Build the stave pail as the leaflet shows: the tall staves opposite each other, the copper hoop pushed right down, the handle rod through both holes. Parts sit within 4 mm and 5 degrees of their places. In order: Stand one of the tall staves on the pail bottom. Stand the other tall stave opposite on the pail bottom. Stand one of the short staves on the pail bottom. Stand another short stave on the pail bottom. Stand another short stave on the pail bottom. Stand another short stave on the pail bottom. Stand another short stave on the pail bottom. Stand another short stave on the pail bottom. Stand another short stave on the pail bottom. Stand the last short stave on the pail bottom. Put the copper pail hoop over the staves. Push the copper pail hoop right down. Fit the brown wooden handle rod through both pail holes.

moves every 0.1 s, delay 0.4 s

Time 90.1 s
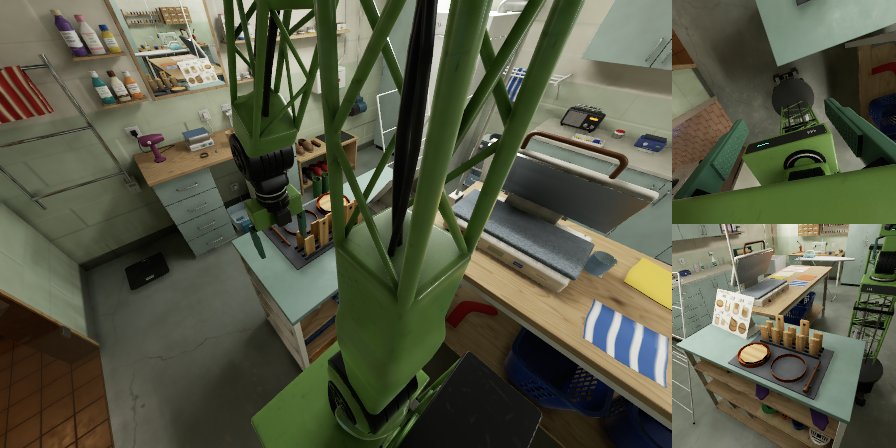C545 R468622347500600500580500559104e512469289

hold
B499500495
B497500483
B494500467
B492500453
B490500442
B489499435
B488498433
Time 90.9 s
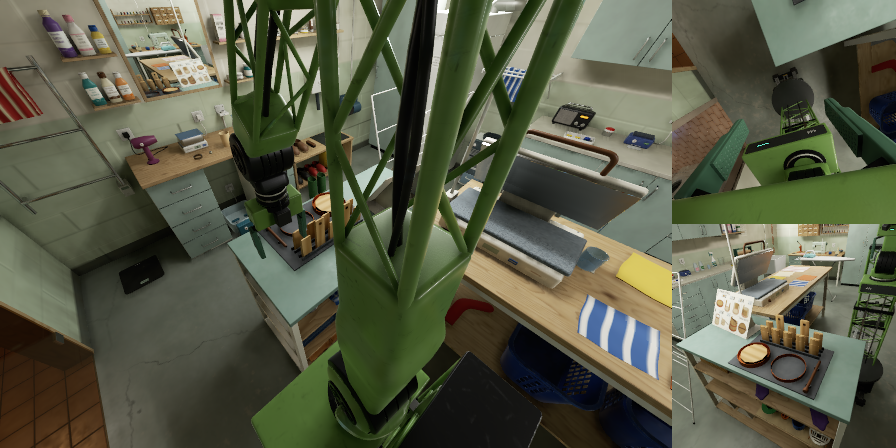C545 R468622347500600500580500559104e512469288

B489498436
B490497442
B492497452
B495499466
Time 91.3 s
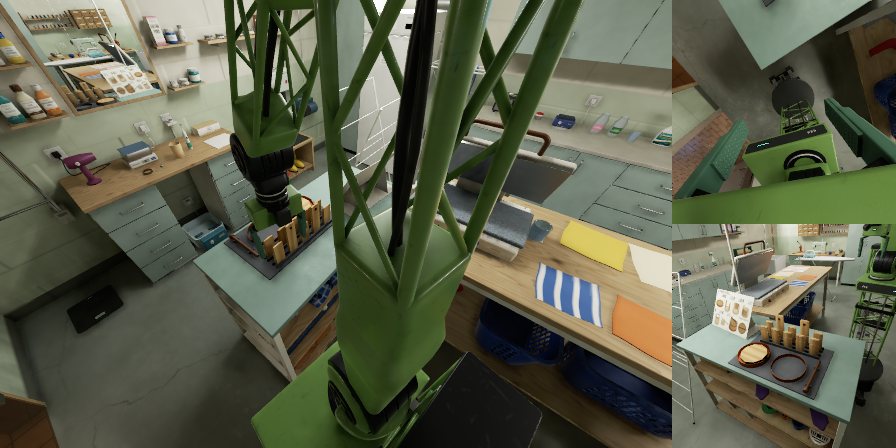C545 R468622347500600500580500559104e511469288

B498499482
hold
hold
hold
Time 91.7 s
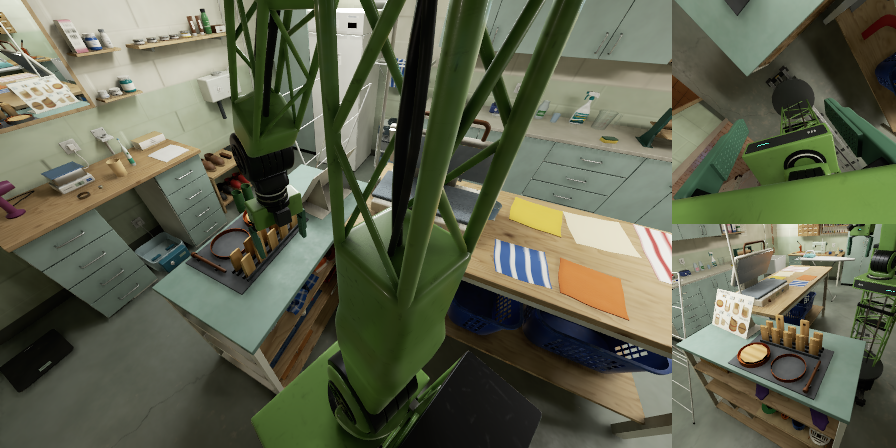C545 R468621347500600499580500559104e511469288

hold
hold
hold
hold
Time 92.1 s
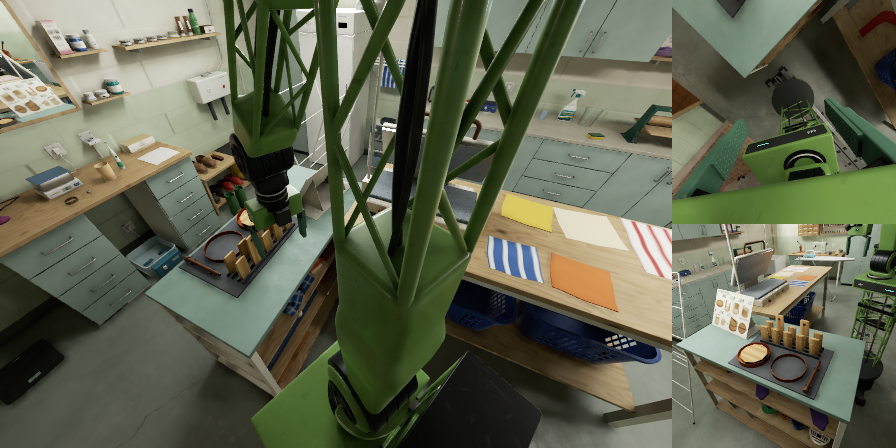C545 R468621347500600500580500559104e512469289

R490512513502496501497
R480524527503491502493
R473531535503490502500
R473533536503491502496
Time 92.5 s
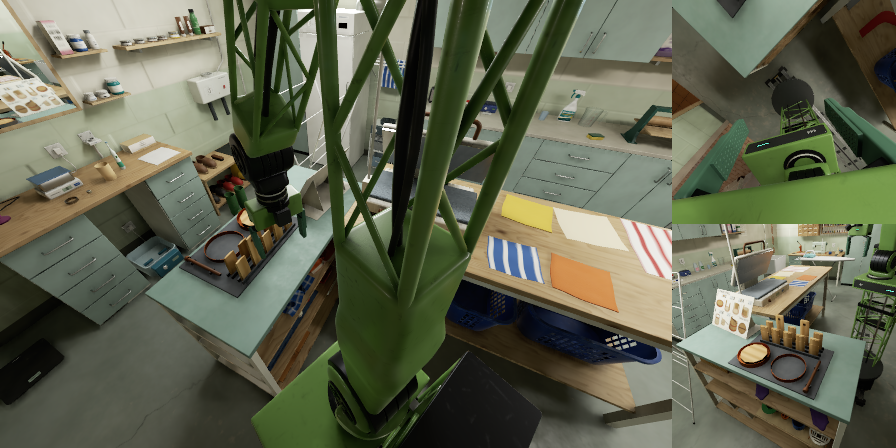C545 R468622347500600500580500559104e512469289

R472534537504490502500
R469536541505490503497
R468537542506490503500
R469537541506490503496
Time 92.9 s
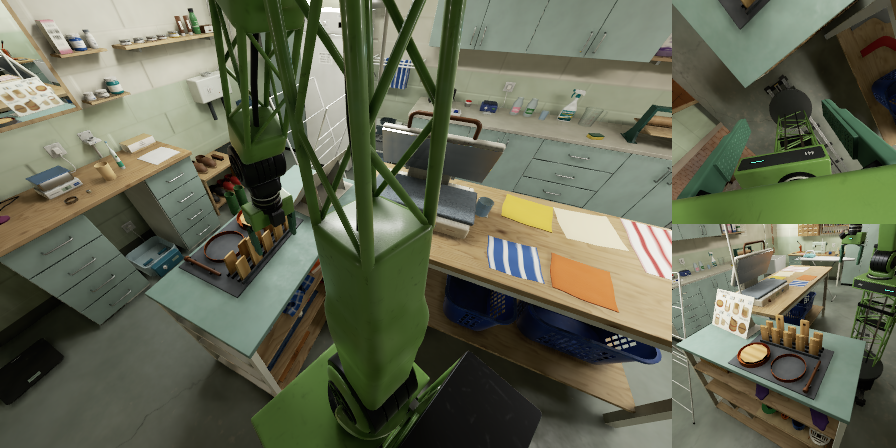C545 R458634361497600504572499570093e496472310

R467536542510493507500
R467535543516497511496
R467533543517497513500
R466534543515494513496
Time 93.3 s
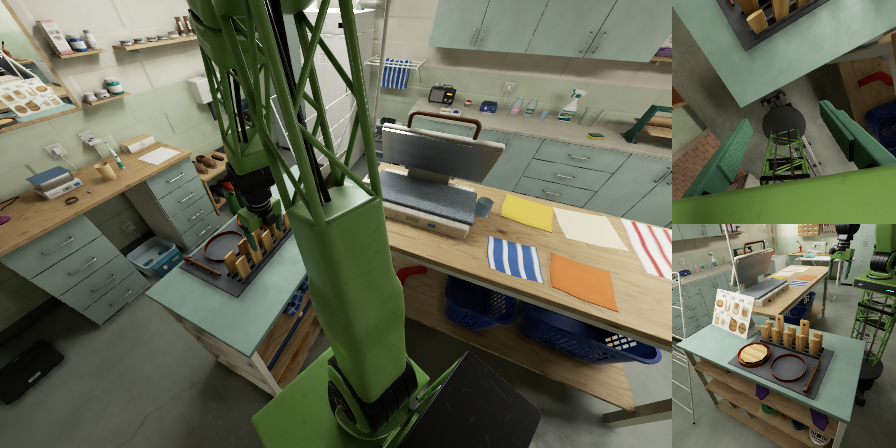C545 R444650379493599510560496580086e478482334

R465535543512493514500
R465533541510493516496
R466531538508493518500
R468529536507494519500
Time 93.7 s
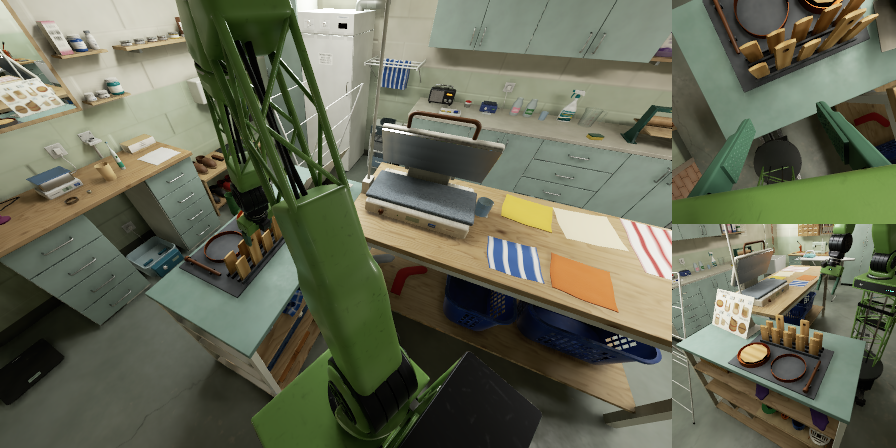C545 R430666399475592530555488582079e463496356

R469527534505494520500
R471523529504493523500
R478516522503494521500
R490507511501497512497
